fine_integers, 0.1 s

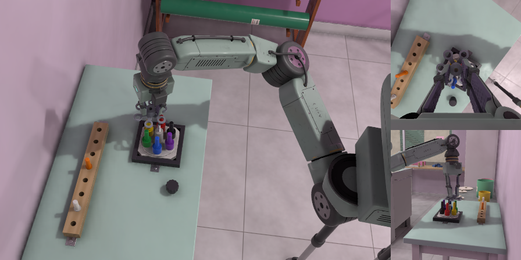R 733 -144 139, 11 -15 -98, -82 -58 0, 24. Base. Camera 558 535 1054, 4 -57 -82, -98 -17 7
73304,-14400,13949,27062,-13996,2629,2407,0,0,0

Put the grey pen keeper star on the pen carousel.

70847,-12319,14049,26882,-14345,2423,1676,-12,-9,-2
